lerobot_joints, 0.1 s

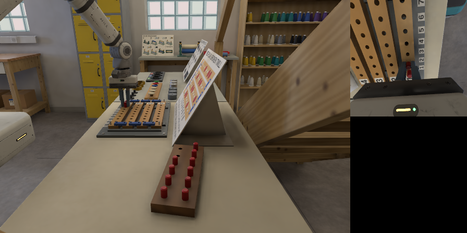R joints -53 44 95 0 41 143, 403 464 44, 0 1 -100, -100 0 0, 13. Torso joints 536. Camera 636 -512 348, -2 94 -35, 100 2 -1
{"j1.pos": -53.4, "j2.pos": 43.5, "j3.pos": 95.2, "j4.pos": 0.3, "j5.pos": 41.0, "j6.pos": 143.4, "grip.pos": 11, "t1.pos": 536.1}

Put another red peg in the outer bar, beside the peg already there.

{"j1.pos": -53.4, "j2.pos": 43.6, "j3.pos": 95.2, "j4.pos": 0.3, "j5.pos": 40.9, "j6.pos": 143.4, "grip.pos": 24, "t1.pos": 536.0}
